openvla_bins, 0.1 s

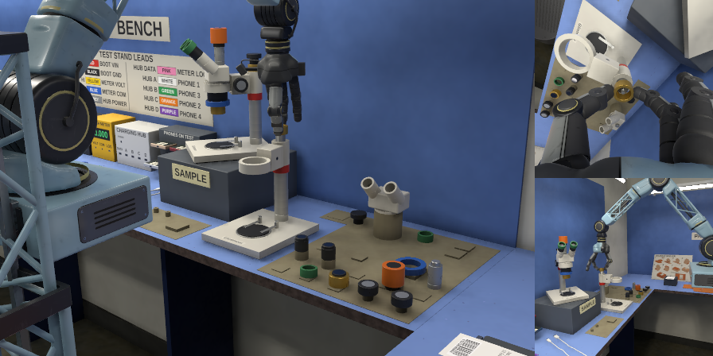R 32 -134 1581, 4 95 32, 19 -33 93, 29, tips 0 -28 175, 30 94 176, 0 24 177, -30 95 176. Base. Camera 599, -2 -96 -29

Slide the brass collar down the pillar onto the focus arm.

128 129 128 128 128 128 24 128 128 128 128 128 128 128 128 128 128 128 128 128 128 128
